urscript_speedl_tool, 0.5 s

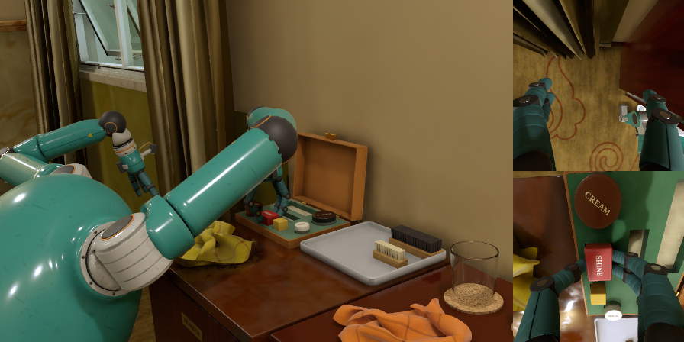R -7 480 1368, 0 100 0, 86 0 52, 31, tips 0 -23 145, 12 25 146, -12 25 146. L -339 479 1594, 29 94 17, 51 0 -86, 126, tips 0 75 145, 12 -74 147, -12 -74 147. Base. Camera 520, -2 26 97, 100 7 0

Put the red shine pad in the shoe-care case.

speedl(in_tool([0.000, 0.000, 0.000, 0.00, 0.00, 0.00]), a=5) # right
rq_move(175) # right
set_thumb([0.000, -0.033, 0.009]) # right
set_index([0.000, 0.027, 0.005]) # right
set_middle([0.000, 0.029, 0.006]) # right
speedl(in_tool([0.000, 0.000, 0.000, 0.00, 0.00, 0.00]), a=5) # left
rq_move(0) # left
set_thumb([0.000, 0.000, 0.000]) # left
set_index([0.000, 0.000, 0.000]) # left
set_middle([0.000, 0.000, 0.000]) # left
set_base([0.000, 0.000, 0.000])
